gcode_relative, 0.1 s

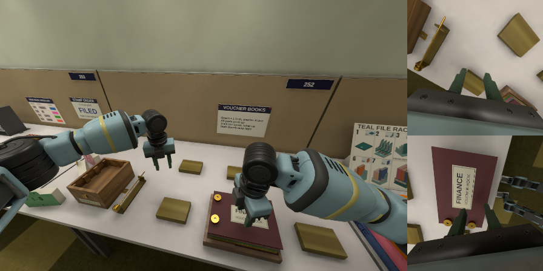R 448 -54 924, 1 0 -100, -93 -37 -1, 40. L 582 272 930, 0 -1 -100, 45 -89 1, 40. Base. Head 12 31. Camera 201 19 1336, 84 18 -52, 21 -98 0

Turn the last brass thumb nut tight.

T1 G91 G1 X0.2 Y-22.0 Z5.5 A0.2 B-0.3 C2.5 S39.5
